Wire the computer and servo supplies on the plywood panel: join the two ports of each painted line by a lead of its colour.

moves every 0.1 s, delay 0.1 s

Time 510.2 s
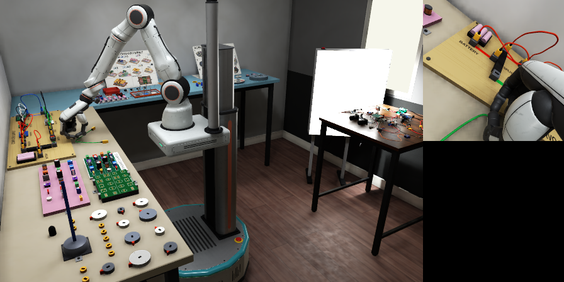C523 R324658642499600500412499453000t524553654i526581656m509561602r486558588l470556582e422518651

R518483497497489497500t500495500r500500503l500500502
R518487498496485495500
R515491498496483494500r500500502
R511494499497483493500r500499502
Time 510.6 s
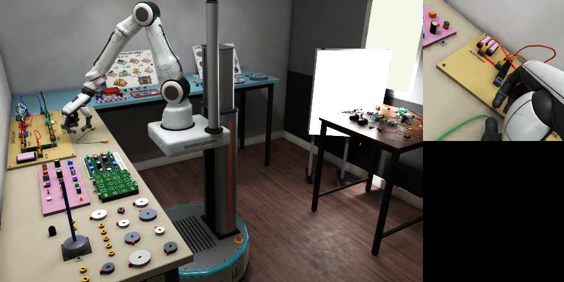C523 R331651641504600497422501438010t524545655i525589656m508562605r486558591l470555585e425517652

R510496499497482492500
R509498499496482492500r500499502
R508499499496483493500
R507500499497483493500
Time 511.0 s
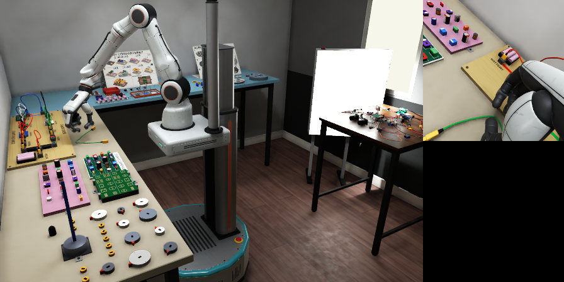C523 R336650641515599495441505419010t524545655i525589656m508562605r486557594l470556585e418520654

R507500499497483493500
R506501498496483493500
R506501498496483493500
R507502498497483492500
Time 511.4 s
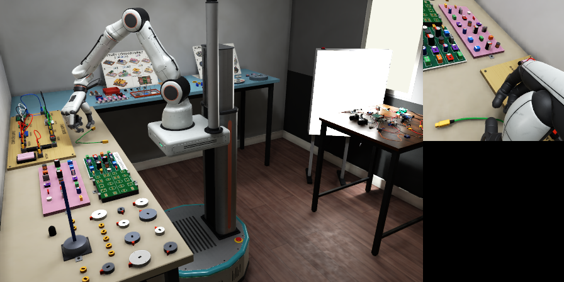C523 R340650640527596497468506406010t524545655i525589656m508562605r486557594l470556585e408525656

R507502498497483493500
R507503497497483493500
R508503497497484493500
R509504497497483492500
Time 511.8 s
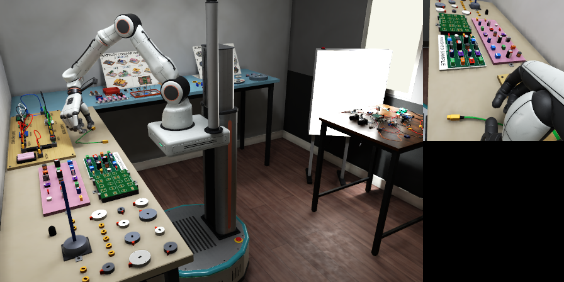C523 R343651639536593501490505401010t524545655i525589656m508562605r486557594l470556585e399531656

R511505497497483492500
R512507496497484493500
R515508496497484493500
R516510498498487494500
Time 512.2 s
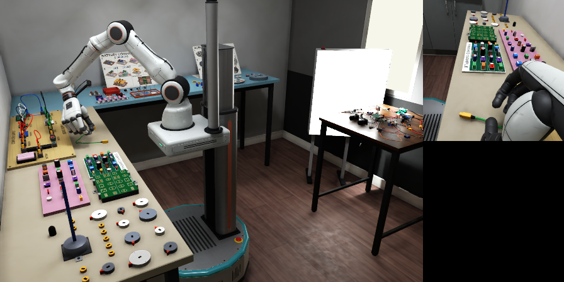C523 R348654638544589507516500401010t524545655i525589656m508562605r486557594l470556585e391538654

R515512499499491495500
R509507500499495497500
hold
hold
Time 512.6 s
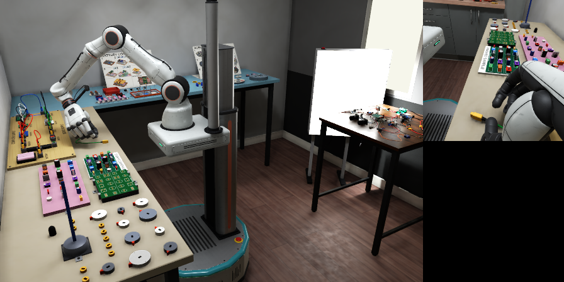C523 R353657638549587511528497404010t524545655i525589656m508562605r486557594l470556585e388541653

hold
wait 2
R510504501500501500500
R519508501501502500500
R520513502501503499500
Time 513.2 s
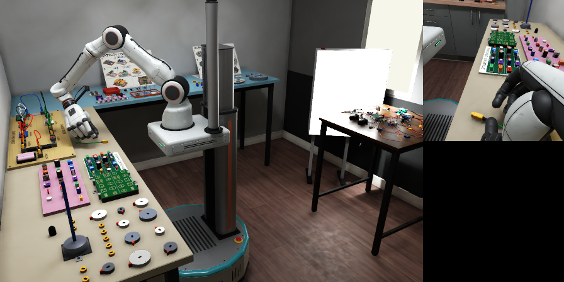C523 R357659639549586511526497404010t524545655i525589656m508562605r486557594l470556585e389540653

R516517502500503499500
R509517501
R504513500
R501507500
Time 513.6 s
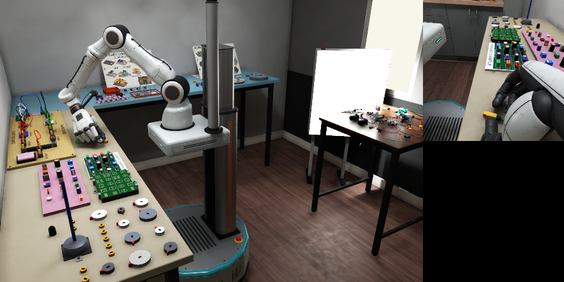C523 R361666639551586510524497403010t524545655i525589656m508562605r486557594l470556585e388541655

R501502500
hold
hold
Rt500504500i500495500
hold
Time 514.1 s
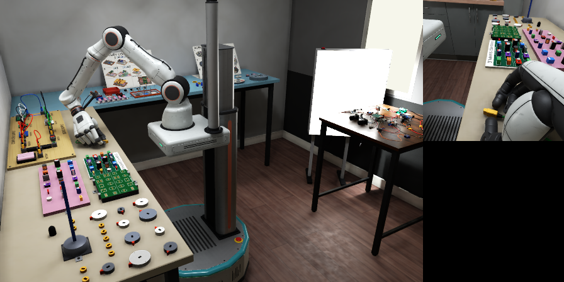C523 R361667639550586510524497403009t525545654i525589656m508562605r486557594l470556585e388542655

Ri500495500
Rt499503500i500495500
Ri500495500
Rt500503500i501495500
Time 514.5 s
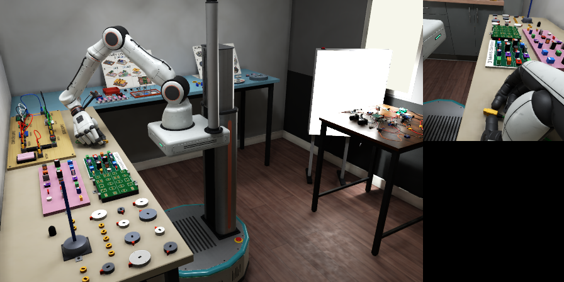C523 R361667639550586510524497403002t525549654i525583657m508562605r486557594l470556585e388542655

Rt500503500i501494500
Rt500504500i501494499
Rt500499500i500499499
Rt500505497i501494496m500500498r500500498l500500498
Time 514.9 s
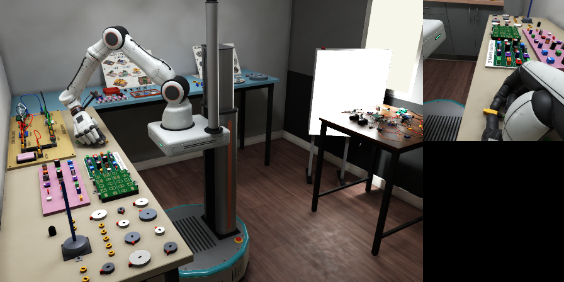C523 R361667639550586510524497403000t525552655i526579657m508562605r486557594l470556585e388542655

Rt501512494i502488493m500500495r500500496l501500496
Rt501514493i502486492r500500496l501501496
R501498500t501509496i501491495m500500495r500500496l501501496
R501495500t501506498i501494497m500500496r500500496l501501496
